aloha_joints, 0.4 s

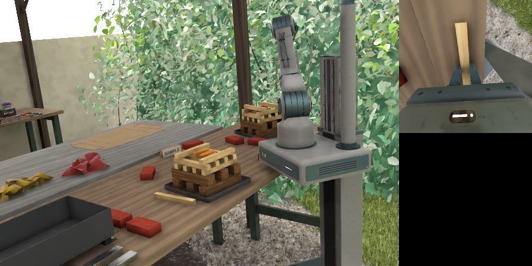R joints 109 32 -15 140 45 12 -21, -110 -267 19, 1 0 -100, -57 82 0, 19. Torso joints 548. Base. Camera 878 1402 585, -28 -93 -24, -95 30 -9
[1.896, 0.562, -0.268, 2.452, 0.785, 0.207, -0.362, 0.17, 0.548, 0.000, 0.000, 0.000]

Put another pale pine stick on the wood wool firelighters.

[1.527, 0.397, -0.570, 2.454, 0.562, 0.408, -0.101, 0.11, 0.548, 0.000, 0.000, 0.001]
